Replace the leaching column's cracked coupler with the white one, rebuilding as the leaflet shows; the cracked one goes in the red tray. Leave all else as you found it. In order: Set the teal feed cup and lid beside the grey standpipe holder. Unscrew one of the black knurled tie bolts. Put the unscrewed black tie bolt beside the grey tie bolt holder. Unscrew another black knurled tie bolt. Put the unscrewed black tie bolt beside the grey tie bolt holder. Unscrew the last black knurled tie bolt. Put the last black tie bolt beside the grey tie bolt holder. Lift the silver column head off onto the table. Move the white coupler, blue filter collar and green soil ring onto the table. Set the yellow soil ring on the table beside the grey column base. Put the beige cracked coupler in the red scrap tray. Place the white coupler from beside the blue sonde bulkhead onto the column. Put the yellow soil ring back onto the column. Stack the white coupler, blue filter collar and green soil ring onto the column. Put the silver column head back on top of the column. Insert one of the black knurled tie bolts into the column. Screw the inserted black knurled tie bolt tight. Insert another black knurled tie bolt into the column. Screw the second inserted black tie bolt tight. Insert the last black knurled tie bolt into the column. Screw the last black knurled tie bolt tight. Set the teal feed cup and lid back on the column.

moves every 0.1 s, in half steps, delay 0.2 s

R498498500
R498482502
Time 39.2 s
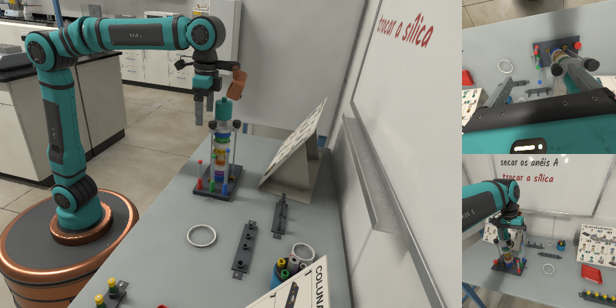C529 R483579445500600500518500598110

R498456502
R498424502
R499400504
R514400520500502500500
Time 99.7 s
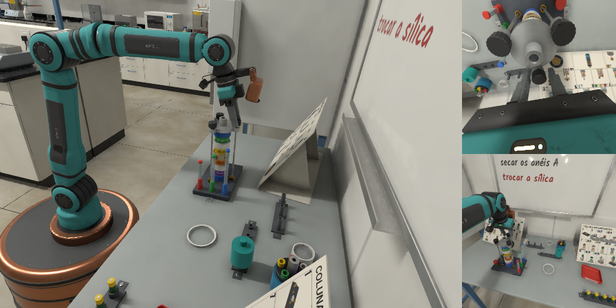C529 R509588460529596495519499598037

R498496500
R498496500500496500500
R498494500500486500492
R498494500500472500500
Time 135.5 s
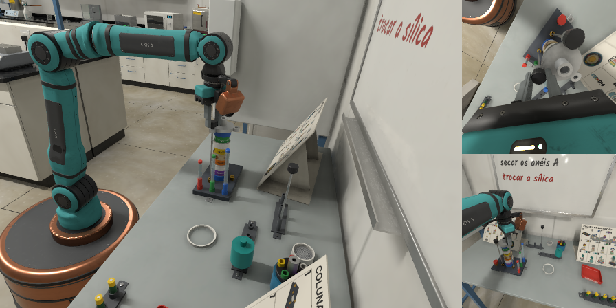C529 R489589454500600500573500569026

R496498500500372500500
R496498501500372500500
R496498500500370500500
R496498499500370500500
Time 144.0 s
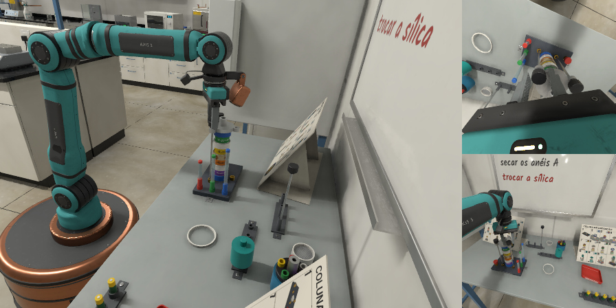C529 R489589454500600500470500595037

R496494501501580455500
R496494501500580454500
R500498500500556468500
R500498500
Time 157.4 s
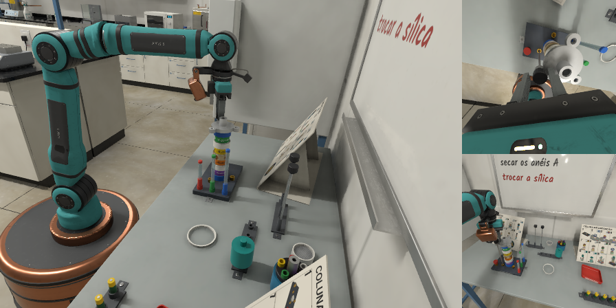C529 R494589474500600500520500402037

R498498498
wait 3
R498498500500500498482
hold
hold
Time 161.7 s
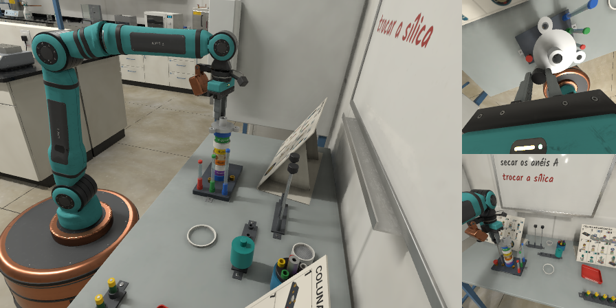C529 R494589474500600500458500409027

R498498501500510500500
R497498499500546500500
R497498499500588500500
R497498499500618500500
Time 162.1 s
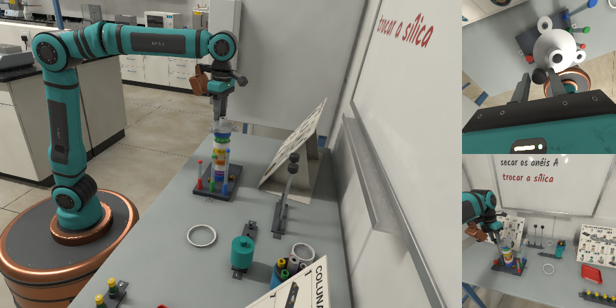C529 R494589474500600500455500411037

R498498501502628499500
R497498500501630498500
R497496501501630498500
R498496499500630500500
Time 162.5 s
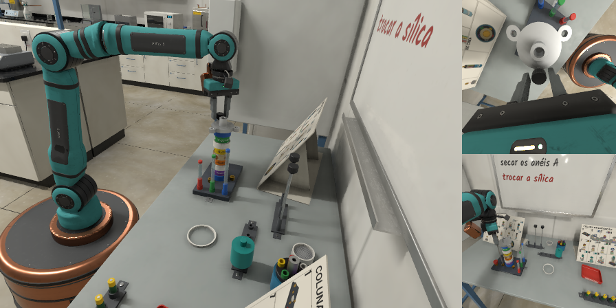C529 R494589474500600500408500462037

R498498500500628500500
R498498500500628500500
R496498501500628500500
R498496501500628500500
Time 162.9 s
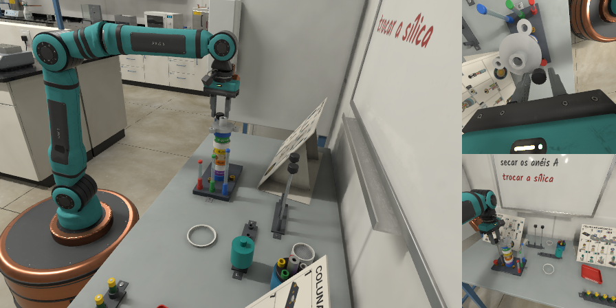C529 R494589474500600500408500540037

R497498500500628500500
R498498499498630499500
R497498501499630497500
R498498501500630498500
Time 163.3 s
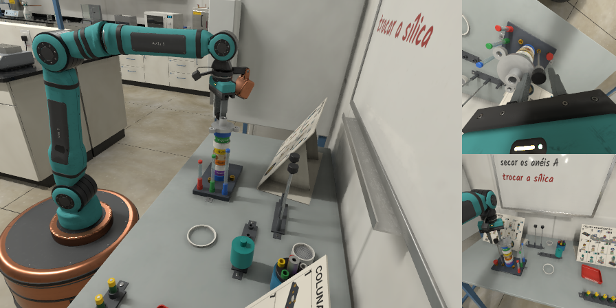C529 R494589474499600500465500594037

R498498500500628500500
R498498498500628500500
R498498501500628500500
R498496501500628500500
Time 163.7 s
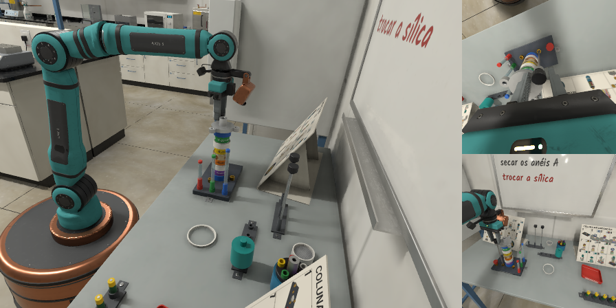C529 R494589474500600500544500590037

R497496500500630500500
R498498499500630500500
R497498501500630500500
R498498502500628500500
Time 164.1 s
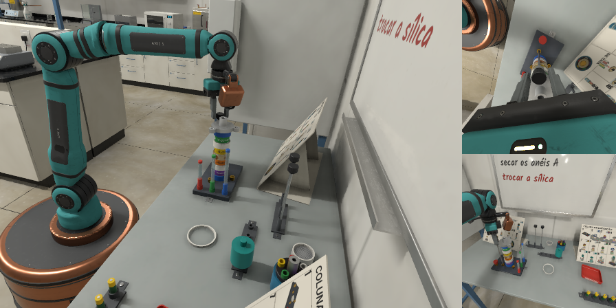C529 R494589474500600500595500530037

R498498500500628500500
R498498500500628500500
R497498499500628500500
R498498501501628502500
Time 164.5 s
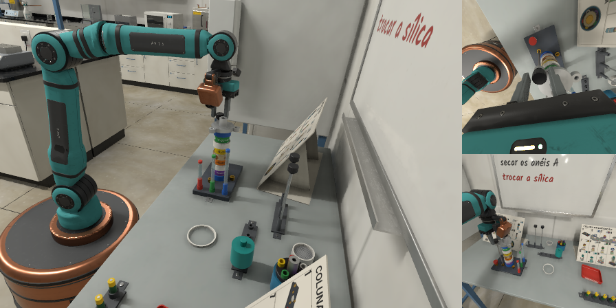C529 R494589474501600500588499452037

R497498500501622501500
R498498499500584500500
R498496499500542500500
hold
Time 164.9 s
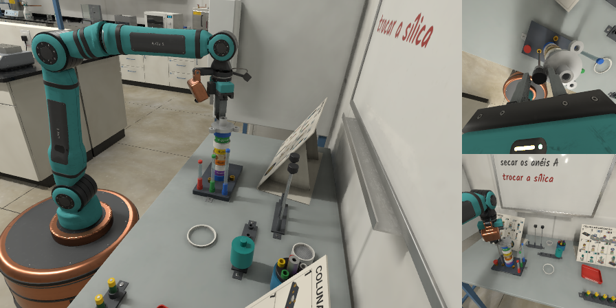C529 R494589474500600500529500404037

hold
hold
R498498500500498500482
R498498500500490500500
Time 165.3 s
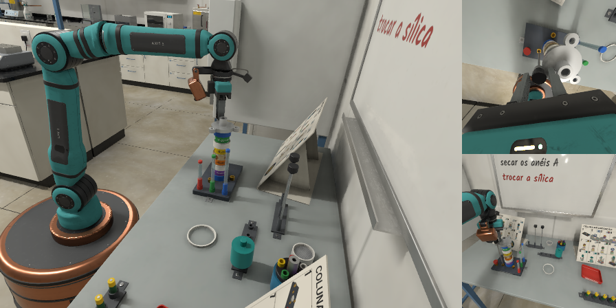C529 R494589474500600500519500402037

R498498500500454500500
R498498502500412500500
R498498501500382500500
R497498501500372500500
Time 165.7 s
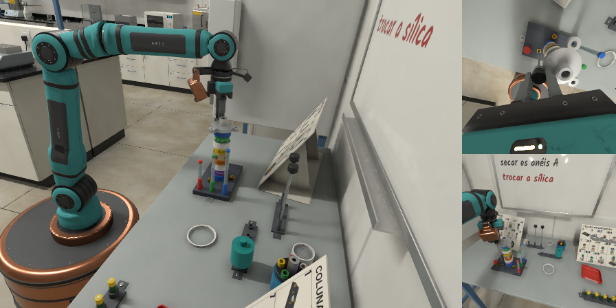C529 R494589474500600500535500406027

R497498500500370500500
R497498500500370500500
R498498501500370500500
R498498501500370500500
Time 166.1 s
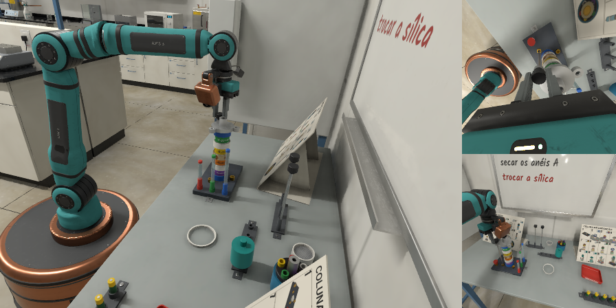C529 R494589474500600500591500459027

R496498500500370500500
R498498502500372500500
R498498501500372500500
R497498501500370500500
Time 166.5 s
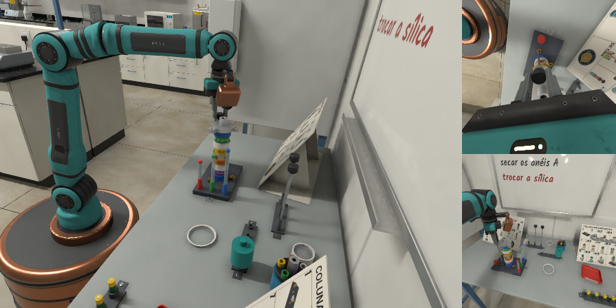C529 R494589474500600500593500537027

R497498500500370500500
R496498501500370500500
R496498502500372500500
R496498501500370500500
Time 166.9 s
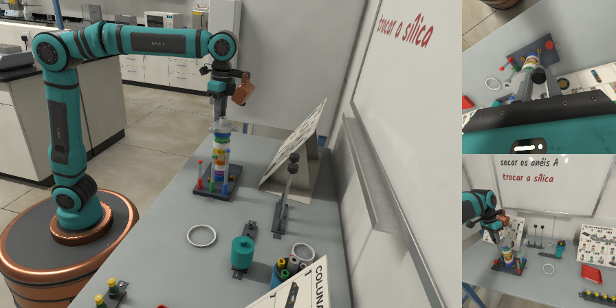C529 R494589474500600500537500593027

R496498500500370500500
R496498500500370500500
R496498501500372500500
R497498501500372500500
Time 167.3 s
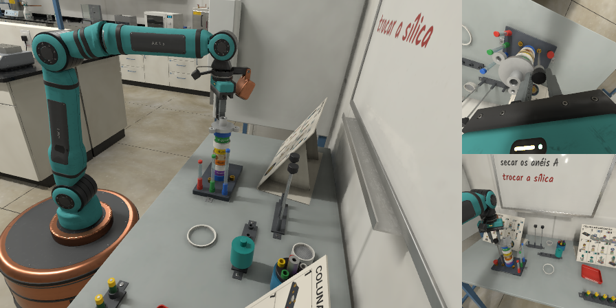C529 R494589474500600500458500591027

R497498500500370500500
R497498500500370500500
R497498499500370500500
R496498501500372500500
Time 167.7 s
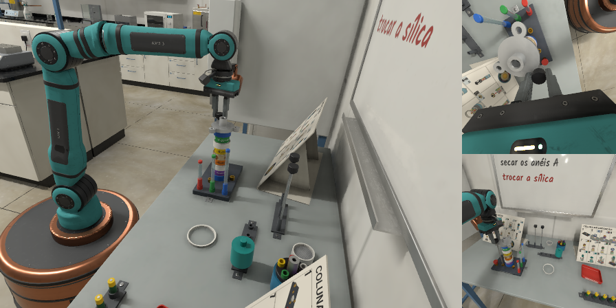C529 R494589474500600500406500533027

R498498500500372500500
R498498500500370500500
R497498501500370500500
R497498501500378500500
